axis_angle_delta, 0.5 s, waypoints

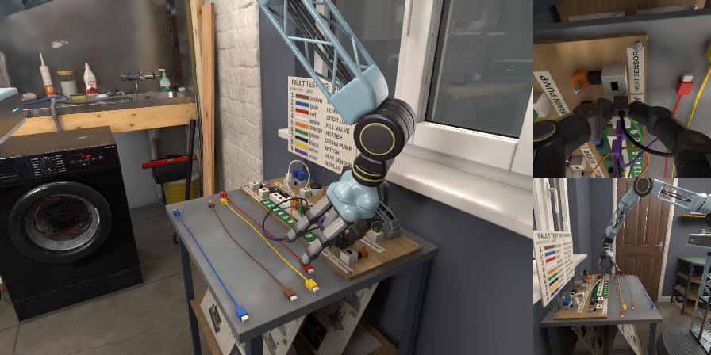R 764 -228 64, 4 34 -94, -99 10 0, 12, tips 0 -20 176, 30 105 171, 0 16 178, -30 114 166. Base. Camera 354 -707 447, 40 84 -36, 90 -44 -2

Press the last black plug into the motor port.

position: 0.6 1.3 6.7; rotation: 0.04 0.06 -1.00 8.2; gripper: 0.0; thumb: 0.0 2.1 -1.0; index: 0.0 -0.5 0.2; middle: 0.0 -3.2 -1.7; ring: 0.0 -0.8 0.5
base: 0.0 0.0 0.1
